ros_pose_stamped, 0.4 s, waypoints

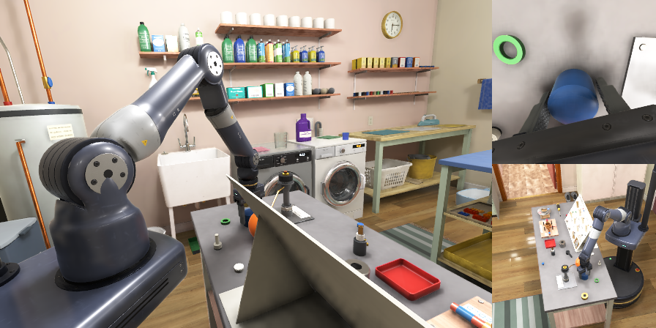R 546 -75 827, -1 0 -100, 88 -47 0, 65. Base. Camera -183 -409 1216, 88 41 -23, 41 -91 -7
pose: {position: {x: 0.5456, y: -0.0748, z: 0.8266}, orientation: {x: -0.859, y: -0.513, z: 0.003, w: 0.001}}
gripper: {position: 0.0654}
base: {forward: 0.0000, left: 0.0000, turn_left: 0.000}

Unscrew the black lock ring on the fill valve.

pose: {position: {x: 0.5461, y: -0.0753, z: 0.8318}, orientation: {x: -0.858, y: -0.514, z: 0.001, w: 0.002}}
gripper: {position: 0.0733}
